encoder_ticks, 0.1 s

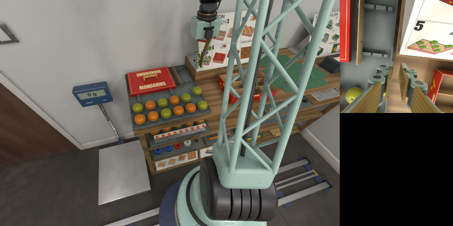R joints 32 26 112 -2 42 -14, 597 -364 148, -1 -2 -100, -29 -96 2, 14. Torso joints 78. Camera 44 171 640, 53 -32 -79, -52 -86 0
2413,2347,3324,2025,2521,1891,14,78

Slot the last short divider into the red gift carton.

2371,2356,3309,2051,2527,1904,14,78
